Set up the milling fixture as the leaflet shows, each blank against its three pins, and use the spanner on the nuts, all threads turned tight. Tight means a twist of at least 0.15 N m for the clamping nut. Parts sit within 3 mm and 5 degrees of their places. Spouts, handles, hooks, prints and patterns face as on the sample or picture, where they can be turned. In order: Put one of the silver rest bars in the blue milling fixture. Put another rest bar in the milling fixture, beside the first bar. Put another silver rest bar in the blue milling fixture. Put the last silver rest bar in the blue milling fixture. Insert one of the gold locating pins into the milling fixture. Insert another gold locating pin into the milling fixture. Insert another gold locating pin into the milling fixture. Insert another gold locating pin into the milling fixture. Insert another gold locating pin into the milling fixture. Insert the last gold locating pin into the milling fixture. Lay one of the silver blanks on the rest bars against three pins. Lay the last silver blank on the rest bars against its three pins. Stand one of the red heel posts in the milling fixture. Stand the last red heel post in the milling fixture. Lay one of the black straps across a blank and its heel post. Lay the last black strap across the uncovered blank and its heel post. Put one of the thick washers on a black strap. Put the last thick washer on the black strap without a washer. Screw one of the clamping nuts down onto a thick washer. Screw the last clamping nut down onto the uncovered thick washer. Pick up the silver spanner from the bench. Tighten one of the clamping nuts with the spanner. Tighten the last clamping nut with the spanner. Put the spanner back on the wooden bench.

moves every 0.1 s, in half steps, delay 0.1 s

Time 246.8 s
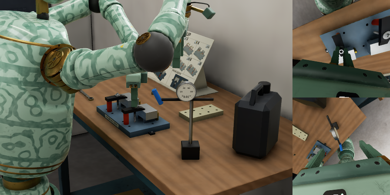C521 R523600585499600500487500401110e505576521 L488658649500600500505500600013e453576706

L500498498500608500500
L500498498500610500500
L500498498498610500500
L499498496498610500500
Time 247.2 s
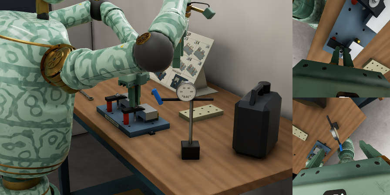C521 R523600585499600500487500401110e505576521 L488658649500600501573500568013e453584709

L499500496500610500500
L497500496500610500500
L497500496498610500500
L497500496498610500500
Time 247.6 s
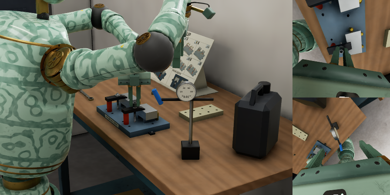C521 R523600585499600500487500401110e505576521 L489658649500600501600500497013e454593712

L497500494498610500500e499550504
L497500494498610500500
L497500494498610500500
L497500494498610500500
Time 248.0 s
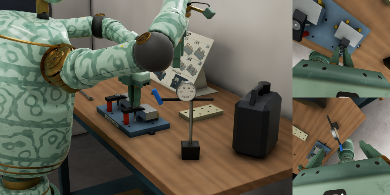C521 R523600585499600500487500401110e505575521 L489658649501600500568500427013e453602713

L497500494498610500500
L497500494498610500500e497548496
L495500495498610500500
L495500495498610500500
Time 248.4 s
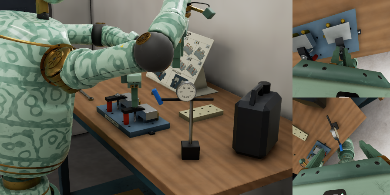C521 R523600585499600500487500401110e505576521 L489659649501600500496500400013e453610712

L495500495500610500500e496546489
L495500495500610500500
L495500495498610502500
L497500494498604502500
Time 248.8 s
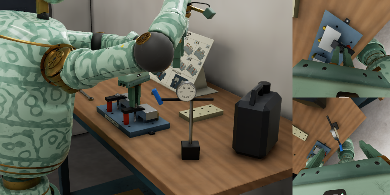C521 R523600585499600500487500401110e505575521 L489659649501600500427501432013e452619711

L497500494498568500500
hold
hold
hold
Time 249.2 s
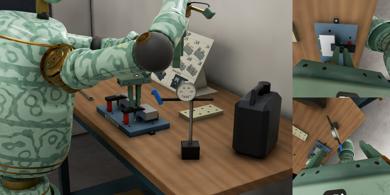C521 R523600585499600500487500401110e505575521 L489659649501600500406501465013e452624709

L497500494498502500509
hold
L498498498500500500500
L498498500
L498500500500478500500e500498502
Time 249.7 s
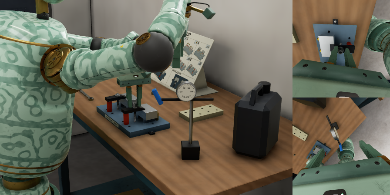C521 R523600584499600500487500401110e505576521 L488659649501600499406501466022e452624709

L498500500500442500500
L500498500500416500500
L500498500500406500500
L498500500500404500500e502470510
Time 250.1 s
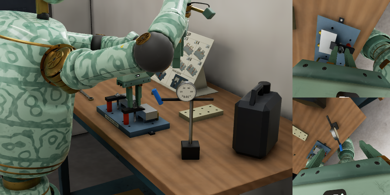C521 R523600584499600500487500401110e505576521 L488659649501600499424500435022e452620710

L498498500500404500500
L500498500498426500500
L500498500500462500500
hold
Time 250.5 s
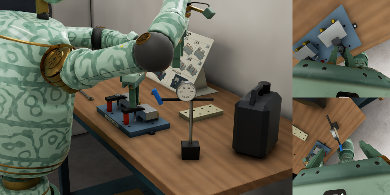C521 R523600584499600500487500401110e505576521 L488659649501600499478499402022e453614712

hold
L498500500500502500489
hold
hold
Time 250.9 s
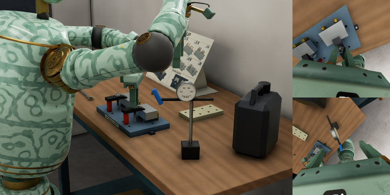C521 R523600584499600500487500401110e505576521 L488659649501600500483500402020e453613712

L499498496498500500497
hold
hold
L499498496500534500500
L499498494500570500500
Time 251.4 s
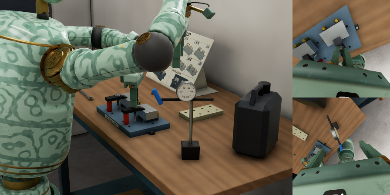C521 R523600585499600500487500401110e505576521 L488659649501600500483500401013e453613712

L499498494500586500500
L499498494498586500500e496540491
L499498494498586500500
L497498494498582500500
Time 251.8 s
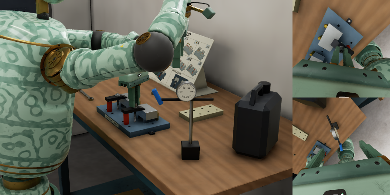C521 R523600585499600500487500401110e505576521 L488659650501600500435500424013e452619711

L497498494498554500500
hold
hold
hold
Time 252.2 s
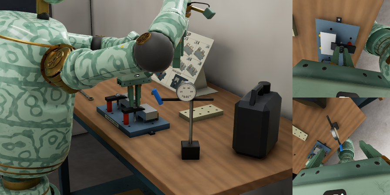C521 R523600585499600500487500401110e505576521 L488659650501600500411501454013e452623710

L497498493498502500510
hold
hold
L500500500
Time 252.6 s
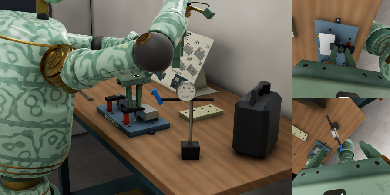C521 R523600584499600500487500401110e505576521 L488659649501600499411500455023e452623709

L500488502
L498466502
L496458523500490500500
L494468556500476500500
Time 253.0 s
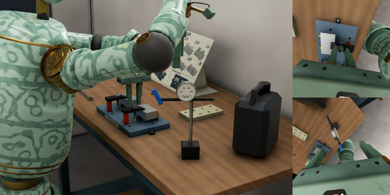C521 R523600584499600500487500401110e505576521 L488656649500600499411500455023e452620710

L493480583500464500500
L493484593500460500500e453484566
L495484594500460500511e452488560
L497486594500460500500
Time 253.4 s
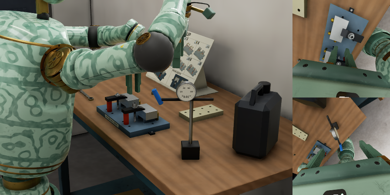C521 R523600585499600500487500401110e505576521 L487650664501600499423500436023e446614721

L502490595500460500500
L504492595500460502500
L506494595502462502500
L508498594502462500500
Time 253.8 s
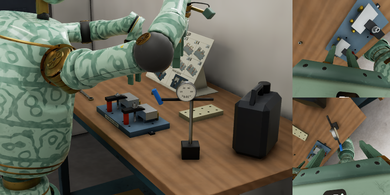C521 R523600584499600500487500401110e505576521 L487648684501600499445499417034e435612732

L514502593500460500500
L517508592500460500500
L523514589502460500500
L527518589502460500500
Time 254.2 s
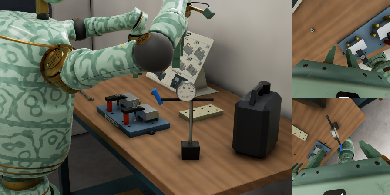C521 R523600584499600500487500401110e505576521 L490649704501600499471499404034e428611738

L530526586502460500500
L534534581502460500500
L534544573502462500500
L535552565502462500500
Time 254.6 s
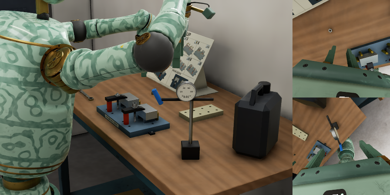C521 R523600584499600500487500401110e505576521 L497654722500600499500499400034e427614738

L530556549502466498500
L520552529502474498500
L510538512502486498500
L505516503502494500500
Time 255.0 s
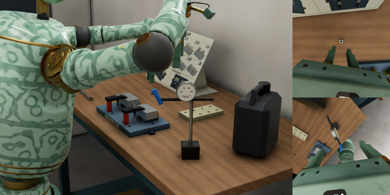C521 R523600585499600500487500401110e505576521 L503665733501600499524499403034e430619735

hold
L500498498
hold
hold
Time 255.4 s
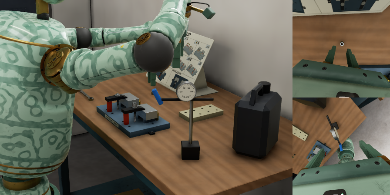C521 R523600584499600500487500401110e505576521 L503667734501600500527500404034e431620734

L504512497
L506526499500502498500
L506536499
L504538501
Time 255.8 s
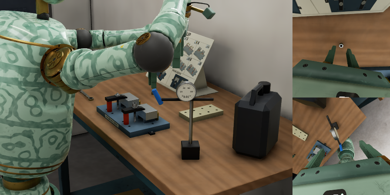C521 R523600584499600500487500401110e505576521 L504671734501600500526499404034e431621733

L502536500
L500530498
L500516498
hold
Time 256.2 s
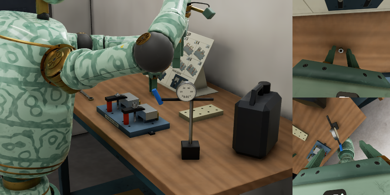C521 R523600584499600500487500401110e505576521 L505678734501600500526499404034e431625732

L498500500
L498500500500500500466
hold
hold
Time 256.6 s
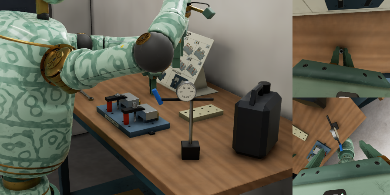C521 R523600584499600500487500401110e505576521 L505679734501600500526499403012e431626731

hold
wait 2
L497484494
L491466483500498500500
L476454458500494500500
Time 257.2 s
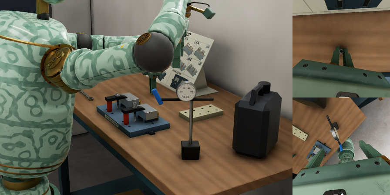C521 R523600585499600500487500401110e505576521 L504677733501600500526499404012e431625732

L463452434500490500500
L454450419498488500500
L450450416498488502500
L448450418498486502500
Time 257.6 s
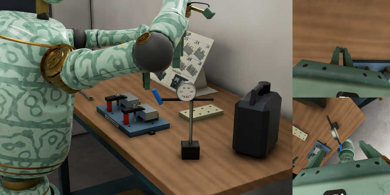C521 R523600584499600500487500401110e505576521 L497667719502600500533499406012e426621736

L446452417498486502500
L446454417498486500500
L444456417498486500500
L443464413498486502500
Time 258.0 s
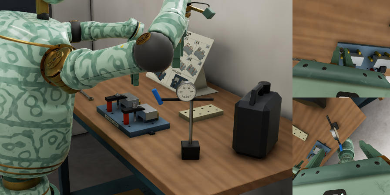C521 R523600584499600500487500401110e505576521 L486657702503600500542499409012e423614740

L444472411498488502500
L451484416498490502500
L460496426498490502500
L472508446
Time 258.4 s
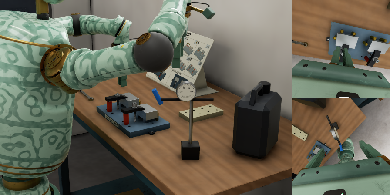C521 R523600584499600500487500401110e505576521 L475652685502600500550499413012e426607739

L483514466
L493510483
L497502494
hold
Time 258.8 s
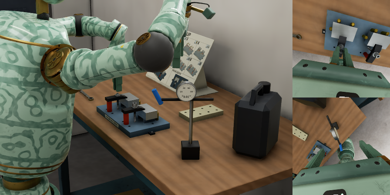C521 R523600585499600500487500401110e505576521 L472655678501600500551499414012e429607737

hold
L498506500
L496514501
L496514501
L498510500
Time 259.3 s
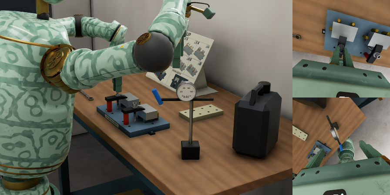C521 R523600584499600500487500401110e505576521 L471656678501600500551499414012e429608738

L500506500
L498506500
hold
hold
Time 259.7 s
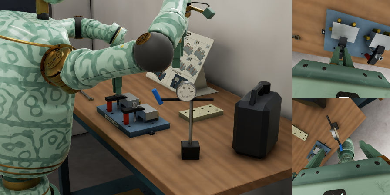C521 R523600584499600500487500401110e505576521 L471658679501600500551499414012e429609738

hold
L498502500500544500500e499522496
L498502500500586500500
L498502500500606500500
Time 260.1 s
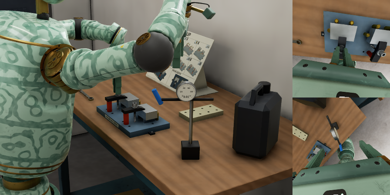C521 R523600584499600500487500401110e505576521 L471658679501600500533499406012e429610737

L498502500500608500500
L498502500500608500500e499542492
L498500500500608498500
L500500498500608498500
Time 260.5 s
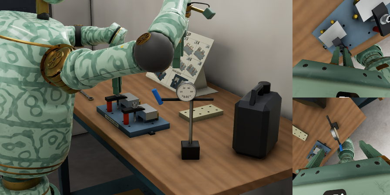C521 R523600584499600500487500401110e505576521 L471658679501600499458500409012e428618736

L500498498500608500500
L500496498500608500500e501538484
L500496498500602498500
L500496498500566498500
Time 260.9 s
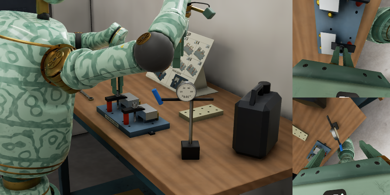C521 R523600585499600500487500401110e505576521 L472658679501600499407500465012e428625734

hold
hold
hold
L498494498500502500510
hold
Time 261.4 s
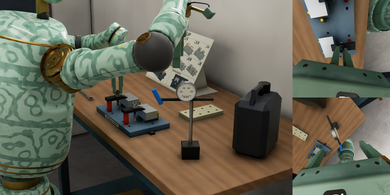C521 R523600585499600500487500401110e505575521 L472658679501600499401501483012e428628732

L498496498500500498500
hold
L500500500500476500500
L500500500500432500500
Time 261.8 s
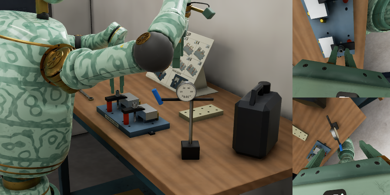C521 R523600584499600500487500401110e505575521 L471657679502600499401501484022e428628732

L500500500500402500500
L498498500500392500500e500466512
L498498500500390500500
L500498500498388500500
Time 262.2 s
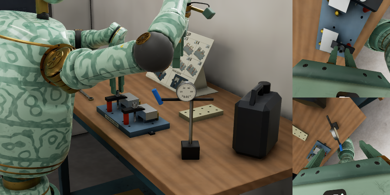C521 R523600584499600500487500401110e505576521 L471657679501600500428501430022e428622735

L500498500498388500500
L500498500500390500500
L498500500500390500500e501468506
L498500500500390500500
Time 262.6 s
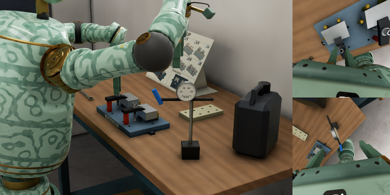C521 R523600584499600500487500401110e505576521 L472657679501600500501500400022e429613737

L500498500500390500500
L500498500500390500500
L498498498500390500500
L498498500500390500500e502470500
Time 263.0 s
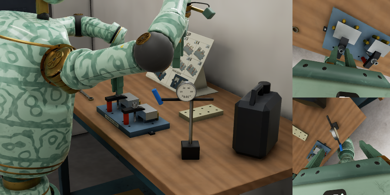C521 R523600584499600500487500401110e505576521 L472657679501600500573499431022e429606738

L500498500500390500500
L500500500500390500500
L500498500500390500500
L500498500500388500500
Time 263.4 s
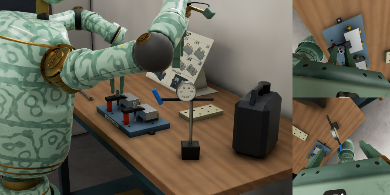C521 R523600584499600500487500401110e505576521 L472657679501600500600499505022e429599738

L500498500498388500500
L498500498498390500500
L498500500500390500500
L498498500500390500500
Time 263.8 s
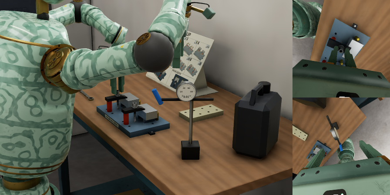C521 R523600584499600500487500401110e505576521 L472657679501600500565500576022e429591737

L500498500500390500500e501474494
L500498498500390500500
L498500500500390500500
L498498500500390500500
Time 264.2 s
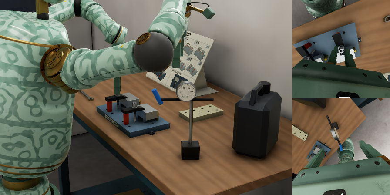C521 R523600584499600500487500401110e505576521 L472657679500600500491500600022e430584735

L498498500498414500500
L500498500498456498500
hold
hold
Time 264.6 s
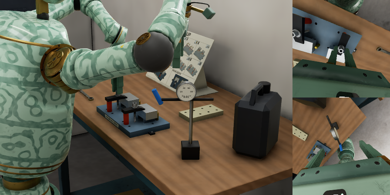C521 R523600584499600500487500401110e505576521 L472657679501600499437501578022e429579734

L500500500500500500477
hold
L498500500
hold
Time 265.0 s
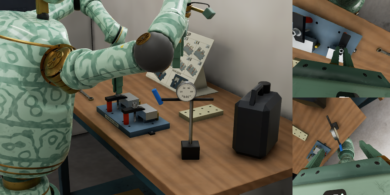C521 R523600584499600500487500401110e505576521 L472657679501600499436502577012e429579734

hold
hold
L498500500502548500500
L498500500502594500500
L498500500502612500500
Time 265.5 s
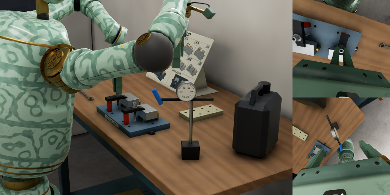C521 R523600584499600500487500401110e505576521 L472657679501600499455501589012e429580734

L498500500502614500500
L498500500502614500500
L498500500502614500500
L498500500502614500500
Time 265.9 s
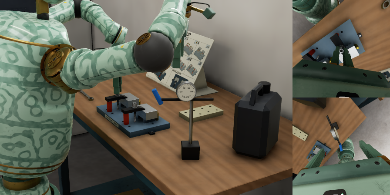C521 R523600584499600500487500401110e505576521 L472657679501600499535500594012e429587736

L498500500502614500500e498542509
L498500500502614500500
L498500500502614500500
L498500500502616498500
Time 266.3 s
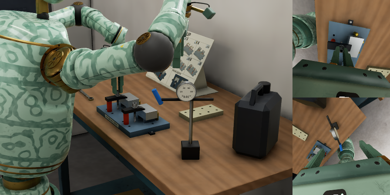C521 R523600584499600500487500401110e505575521 L472657678501600500593500537012e429595737

L498500500500616498500
L498500500500614500500
L498500500502614500500
L500500500500614498500e498542500
